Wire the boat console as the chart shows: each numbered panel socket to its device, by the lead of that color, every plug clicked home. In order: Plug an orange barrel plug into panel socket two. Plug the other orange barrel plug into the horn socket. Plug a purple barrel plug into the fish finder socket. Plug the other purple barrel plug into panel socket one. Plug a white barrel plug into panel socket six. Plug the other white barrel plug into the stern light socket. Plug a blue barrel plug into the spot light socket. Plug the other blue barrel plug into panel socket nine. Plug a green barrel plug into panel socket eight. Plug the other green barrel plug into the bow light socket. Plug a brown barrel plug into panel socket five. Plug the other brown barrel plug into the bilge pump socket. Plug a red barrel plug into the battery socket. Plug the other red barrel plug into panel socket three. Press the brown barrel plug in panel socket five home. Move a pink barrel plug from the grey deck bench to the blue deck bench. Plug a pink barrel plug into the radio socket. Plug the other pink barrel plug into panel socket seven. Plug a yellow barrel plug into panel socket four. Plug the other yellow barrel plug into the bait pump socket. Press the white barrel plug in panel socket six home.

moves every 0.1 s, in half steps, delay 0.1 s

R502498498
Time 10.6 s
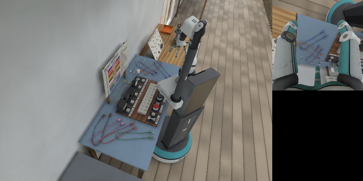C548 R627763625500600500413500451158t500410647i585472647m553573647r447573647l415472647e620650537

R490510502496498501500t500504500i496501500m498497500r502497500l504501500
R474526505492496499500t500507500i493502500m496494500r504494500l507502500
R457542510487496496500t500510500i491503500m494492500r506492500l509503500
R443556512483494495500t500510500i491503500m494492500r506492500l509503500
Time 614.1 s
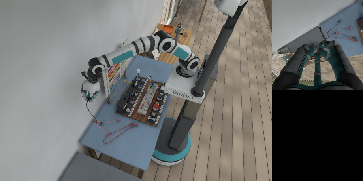C548 R435703418469594487592527473012t500492645i520492647m509513646r490515646l486495646e547633470

R506400501496500511500
R509408504497500507500
R512420508499500504500
R512432510
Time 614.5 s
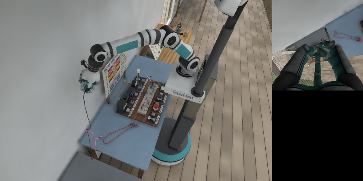C548 R436682418461591484590533472012t500492645i520492647m509513646r490515646l486495646e552627472

R512448508
R509470504
hold
hold
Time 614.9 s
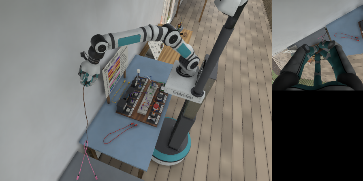C548 R438671419461591484590534472012t500492645i520492647m509513646r490515646l486495646e554625473

hold
R505496503
Rt499512493m500482491r509478485l519508487
R505496503
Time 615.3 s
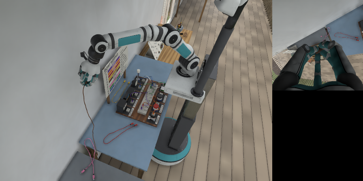C548 R437671419461591484590534472012t500492645i520492647m509513646r490515646l486495646e554625473

R505496503
hold
hold
hold
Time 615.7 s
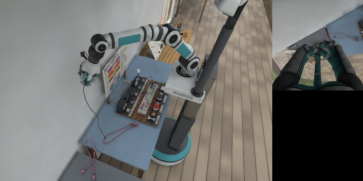C548 R438671419461591484590534472012t500491646i520492647m509513646r490515646l486495646e554625474

hold
hold
hold
hold
